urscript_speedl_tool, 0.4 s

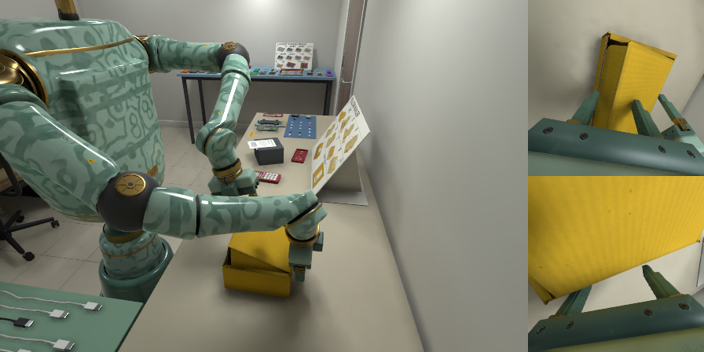R 89 516 480, 10 93 34, 17 -36 92, 90. L -49 449 562, 29 96 -5, 94 -29 -18, 58. Base. Camera 1416, 0 51 86, 100 1 0

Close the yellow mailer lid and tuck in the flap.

speedl(in_tool([0.000, 0.000, 0.000, 0.00, 0.00, 0.00]), a=5) # right
rq_move(46) # right
speedl(in_tool([-0.001, -0.065, 0.000, 0.24, 0.00, 0.00]), a=5) # left
rq_move(120) # left
set_base([0.000, 0.000, 0.000])
